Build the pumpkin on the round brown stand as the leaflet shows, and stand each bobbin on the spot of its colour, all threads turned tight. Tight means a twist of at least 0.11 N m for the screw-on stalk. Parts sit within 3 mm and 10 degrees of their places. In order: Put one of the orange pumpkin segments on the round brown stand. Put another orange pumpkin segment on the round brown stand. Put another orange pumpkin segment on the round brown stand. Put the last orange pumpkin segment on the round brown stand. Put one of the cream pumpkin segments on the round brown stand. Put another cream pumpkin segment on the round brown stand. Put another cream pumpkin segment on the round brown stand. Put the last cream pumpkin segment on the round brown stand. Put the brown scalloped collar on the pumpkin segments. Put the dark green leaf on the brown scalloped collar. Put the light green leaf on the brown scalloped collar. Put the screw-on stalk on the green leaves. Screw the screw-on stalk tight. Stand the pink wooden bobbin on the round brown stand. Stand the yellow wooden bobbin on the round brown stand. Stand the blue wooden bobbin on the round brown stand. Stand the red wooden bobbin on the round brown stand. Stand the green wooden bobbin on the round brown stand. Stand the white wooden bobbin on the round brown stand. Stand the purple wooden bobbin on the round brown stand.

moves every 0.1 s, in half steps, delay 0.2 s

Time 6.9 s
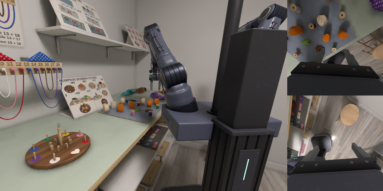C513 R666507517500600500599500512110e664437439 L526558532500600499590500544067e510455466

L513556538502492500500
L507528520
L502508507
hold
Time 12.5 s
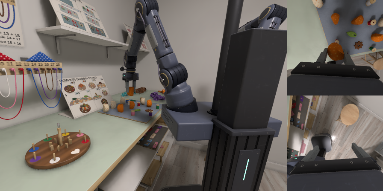C513 R666507516500600500599500512110e664437439 L475550473500600501567499574049e500439423

L435486404498490500500
L437486406498488500500
L437486404500488502500
L436486400500488502500
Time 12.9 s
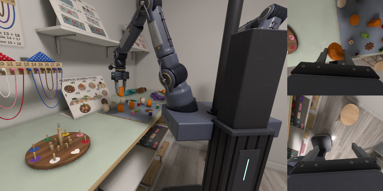C513 R666507516500600500599500512110e664437439 L461547454501600501562499579049e503437414

L438486400500488500500
L440486401500488500500
L442486401500488500500
L442486401498488501500
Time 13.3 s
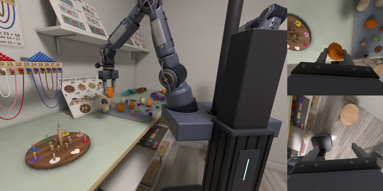C513 R666507516500600500599500512110e664437439 L448545434501600501554499584049e504437411

L442486401498488500500
L442486401500490500500
L442486399500490500500
L441486397500488502500
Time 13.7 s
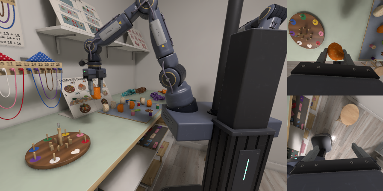C513 R666507516500600500599500512110e664437439 L436542414501600501547499588049e501438413

L442486399500488502500
L443488397500488502500
L444496400500488500500
L444508400500488500500
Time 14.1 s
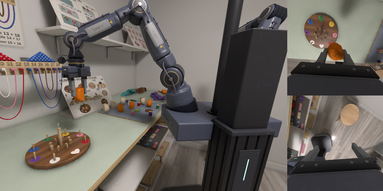C513 R666507516500600500599500512110e664437439 L424539394500600501540499592049e491444416

L445526404500490500500
L450546411500490502500
L458568426500490502500
L470586445500490502500
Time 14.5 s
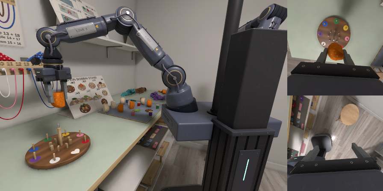C513 R666507516500600500599500512110e664437439 L412542374501600501533498594049e476455413

L483588469
L492578484
L497548495
L502522499
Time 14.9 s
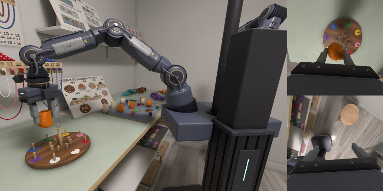C513 R666507516500600500599500512110e664437439 L406559364501600501528498596049e465469406

hold
hold
hold
hold
L500498500
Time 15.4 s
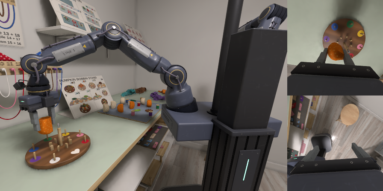C513 R666507516500600500599500512110e664437439 L406564364500600501528499596049e463473405

L500498502
L501498502
hold
hold
hold
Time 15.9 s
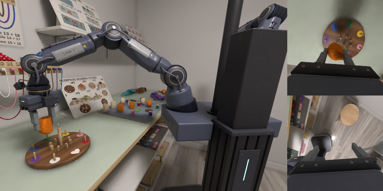C513 R666507516500600500599500512110e664437439 L406564364500600501528499596049e463473406

L504514499
L506530499
L506544501
L503546503498500500500
L503550503
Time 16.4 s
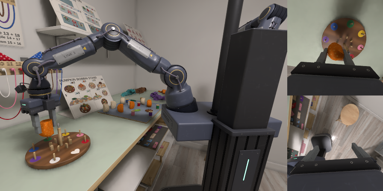C513 R666507516500600500599500512110e664437439 L407568364500600501528499596049e462474406

L503548503
L504544501
L502536499
L500530498
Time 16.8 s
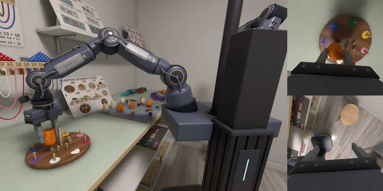C513 R666507516500600500599500512110e664437439 L407578365501600500528500596049e460478405

L502526499
L502516500
hold
hold
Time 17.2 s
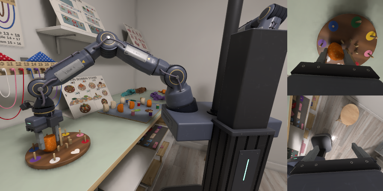C513 R666507516500600500599500512110e664437439 L407585365501600500528500596049e458482405

L502498499
L502498499500500500510
L500498498500500500504
hold
L500498498
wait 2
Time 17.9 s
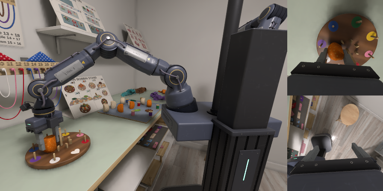C513 R666507516500600500599500512110e664437439 L407585365501600500528500596053e458483404

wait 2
L502468499
L502434499
L502402499
L502392500
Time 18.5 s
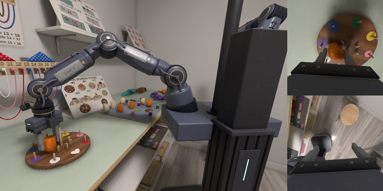C513 R666507516500600500599500512110e664437439 L407583365501600500528500596053e458482405

L502386500
L504390507
L517410533
L531440565500498500500
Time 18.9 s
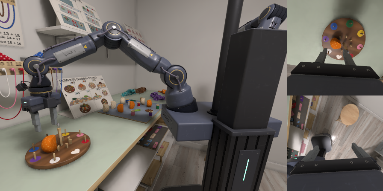C513 R666507516500600500599500512110e664437439 L407563365500600500528500596053e464471406

L542478591
L545502600
L547514602500498498500
L547516602
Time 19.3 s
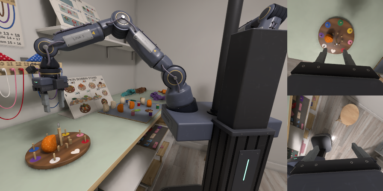C513 R666507516500600500599500512110e664437439 L412550376500600500527500596053e473458413

L547516602
L545516602502498500500
L547516602
L547516602
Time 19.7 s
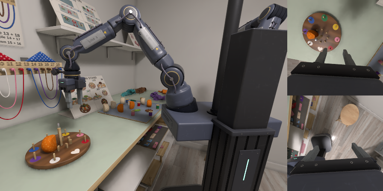C513 R666507516500600500599500512110e664437439 L421553397501600500526500597053e482450419

L547516602
L545516602500498500500
L545516600
L546516604
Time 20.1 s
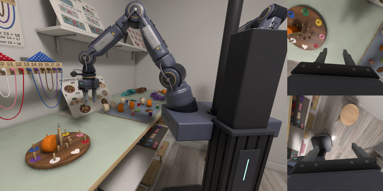C513 R666507516500600500599500512110e664437439 L431557419500600500525500597053e489446423

L547516602500498500500
L547516602
L547516602
L547516602
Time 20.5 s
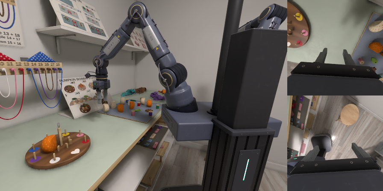C513 R666507516500600500599500512110e664437439 L440560440500600500524500597053e492444428

L545516600500498498500
L547516602
L545516602502498500500
L545514600
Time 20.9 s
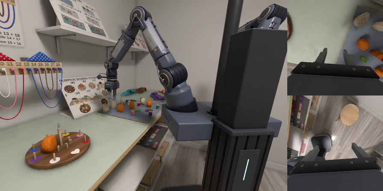C513 R666507517500600500599500512110e664437439 L449564461500600500523500597053e494446437

L547516602
L546516604500498500500
L546516604
L544514599
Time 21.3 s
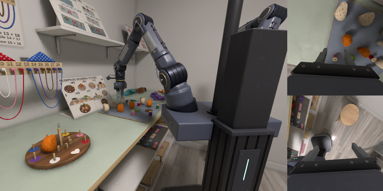C513 R666507516500600500599500512110e664437439 L458567482500600500522500598053e497449448

L544516599
L543516595502498500500
L536512579
L527508558
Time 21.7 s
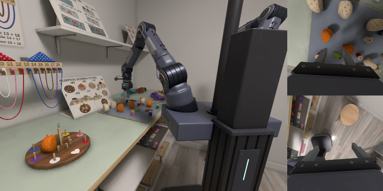C513 R666507517500600500599500512110e664437439 L468571504500600499521501598053e502455462

L515504531
hold
hold
hold
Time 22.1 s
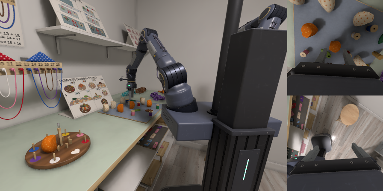C513 R666507517500600500599500512110e664437439 L474573517500600500520500598053e505460469

hold
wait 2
L499498496
hold
hold
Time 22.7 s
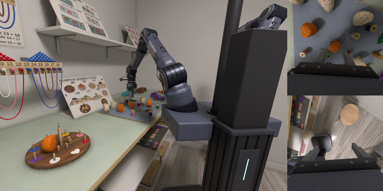C513 R666507517500600500599500512110e664437439 L474573517500600500520500598053e505460469

hold
L500520498500500500514
L500542498500502498500
L500554498
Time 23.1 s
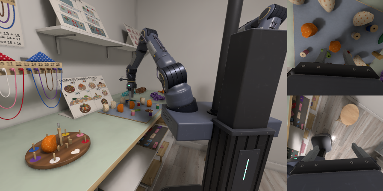C513 R666507517500600500599500512110e664437439 L473573516500600500520500598053e505460469

L500556498
L500548498
L500538498
L500520498
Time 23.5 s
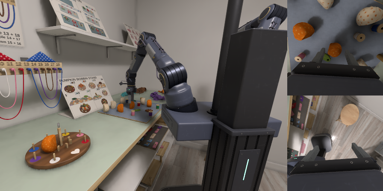C513 R666507517500600500599500512110e664437439 L473583516501600500521500598067e503466473

L500508498
hold
hold
hold
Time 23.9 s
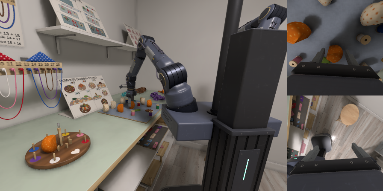C513 R666507516500600500599500512110e664437439 L473588516500600500521500598067e502469475

hold
L502498499
hold
L502498500
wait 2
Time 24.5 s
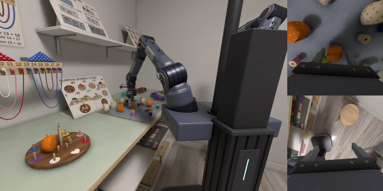C513 R666507517500600500599500512110e664437439 L474588516501600500521500598067e502469475

L500498498500500500460
L500498498500500500460
L500498498500500500460
L500498498500500500460
L500498498500500500460
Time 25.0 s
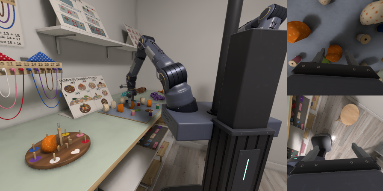C513 R666507517500600500599500512110e664437439 L474588517501600500521500598058e502469475

L500500498500500500490
L499494498500500500490
L498468493500500500490
L495440486
L486420466
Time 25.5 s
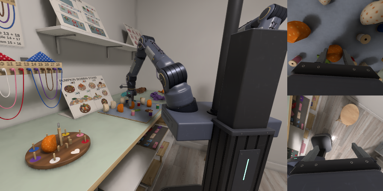C513 R666507517500600500599500512110e664437439 L474588516501600500521500598049e502469475

L475418442
L466432422500502500500
L461450408
L455468398498502500500
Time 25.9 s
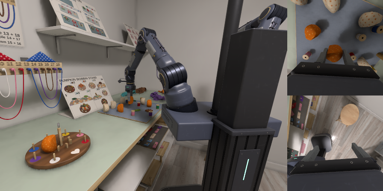C513 R666507516500600500599500512110e664437439 L471574510500600500521500598049e503459466

L454480396498502500500
L454492396
L452496393500502502500
L454498396
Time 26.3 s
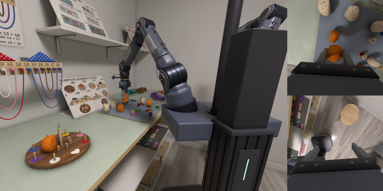C513 R666507516500600500599500512110e664437439 L462566491501600500523500597049e499450452

L453500392500502500500
L454500394500502500500
L454500394
L454500394498502500500
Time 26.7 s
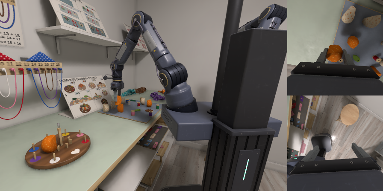C513 R666507516500600500599500512110e664437439 L452566470500600500524500597048e494447441

L455500396498502500500
L454500394
L452500393500502502500
L453500392
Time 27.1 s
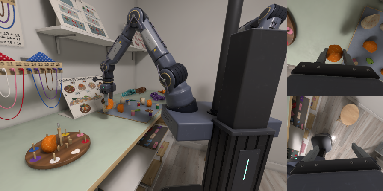C513 R666507516500600500599500512110e664437439 L443567448501600500525500597049e490447433

L454500396500502500500
L454500394500502500500
L456500394
L456500394500502502500
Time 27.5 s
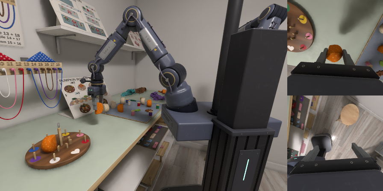C513 R666507517500600500599500512110e664437439 L433567427500600500526500596049e485449426

L455500396
L455500396498502500500
L456500401
L465500417500502500500
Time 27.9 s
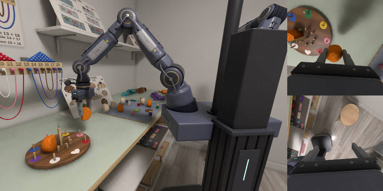C513 R666507516500600500599500512110e664437439 L424567405500600500528500596049e478454420

L474498438
L488498466
L497498487500500502500
hold
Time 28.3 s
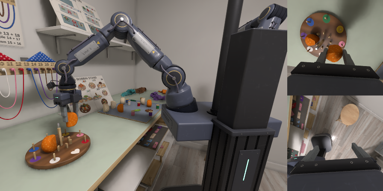C513 R666507516500600500599500512110e664437439 L416567388501600500529500596049e472460415

hold
hold
hold
L500516500
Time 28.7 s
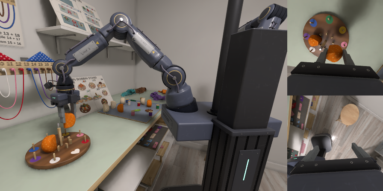C513 R666507516500600500599500512110e664437439 L415567387500600499529501596049e471461414

L500532500
L500544498
L499544496
L501542496
L501536496
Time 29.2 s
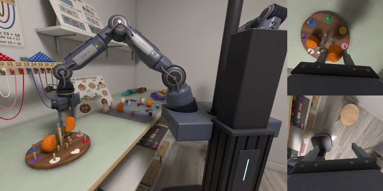C513 R666507516500600500599500512110e664437439 L415573387500600499529501596049e469464414

L502530499
L502528499
L502526500
L500522500
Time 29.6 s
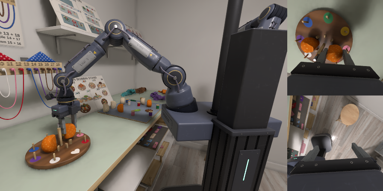C513 R666507516500600500599500512110e664437439 L415581386500600499529501596049e465468413

L502514500
hold
hold
hold
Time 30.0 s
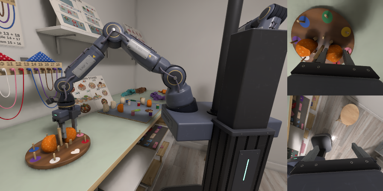C513 R666507516500600500599500512110e664437439 L415585386500600499529501596049e464471413

L502500500500500500510
L504500501500500500504
hold
hold
L502500500
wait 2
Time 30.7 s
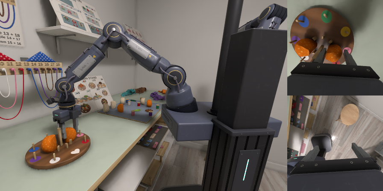C513 R666507516500600500599500512110e664437439 L415585387500600499529501596053e464471413

hold
hold
L500466498
L502432500
L504402501
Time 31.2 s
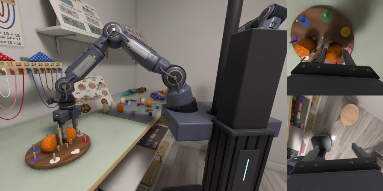C513 R666507516500600500599500512110e664437439 L415585387500600499529501596053e464471413

L508396508
L523404530
L543432560500498498500
L559464580500496498500
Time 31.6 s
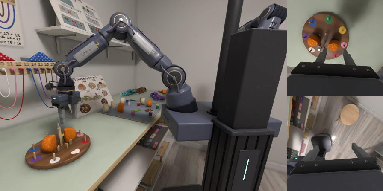C513 R666507516500600500599500512110e664437439 L416566388499600499529501596053e471461414

L562490591500496500500
L567506597500496500500
L567510595500496500500
L565510594
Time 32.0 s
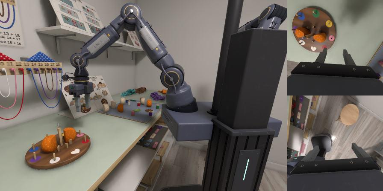C513 R666507516500600500599500512110e664437439 L427560405499600499527501596053e483450418

L567508597502496499500
L567508595
L567510595500496498500
L567510595500496500500
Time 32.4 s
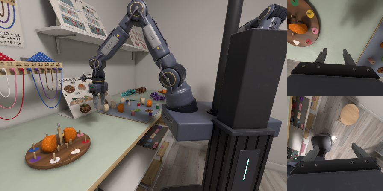C513 R666507516500600500599500512110e664437439 L441562425500600499524501597053e491444421

L565510594500496500500
L565508594502496500500
L567508595502496499500
L567508597502496499500
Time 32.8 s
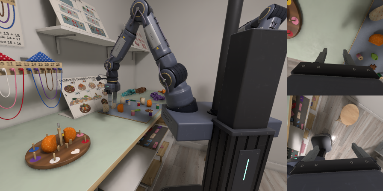C513 R666507517500600500599500512110e664437439 L454564445500600499522501598053e495442425

L565510594500496500500
L567510597500496500500
L567508595
L565508594502496499500
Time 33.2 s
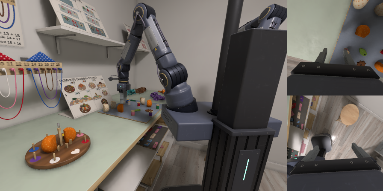C513 R666507517500600500599500512110e664437439 L468566465500600499519501598053e498442432

L566510592
L565510594502496500500
L565508594500496500500
L565508594500496500500
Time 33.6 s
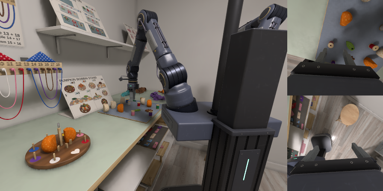C513 R666507516500600500599500512110e664437439 L481568484500600500517500599053e502445444

L567508597502496500500
L567510595502496500500
L564508592
L564508592500496498500
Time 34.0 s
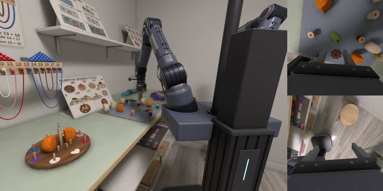C513 R666507517500600500599500512110e664437439 L495570504499600499513501599053e509449458

L562508591
L550508574
L538506555502498500500
L521502530
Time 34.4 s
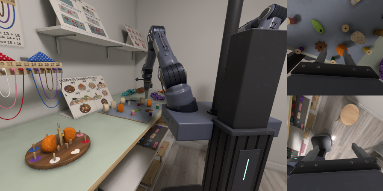C513 R666507517500600500599500512110e664437439 L508572523500600499511501599053e518456470

hold
hold
hold
hold
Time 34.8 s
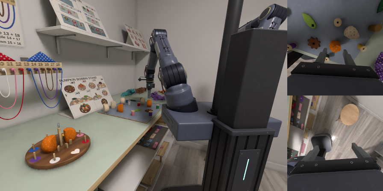C513 R666507517500600500599500512110e664437439 L512573529500600500510500599053e521459474

hold
hold
L497500497
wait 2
L500498498
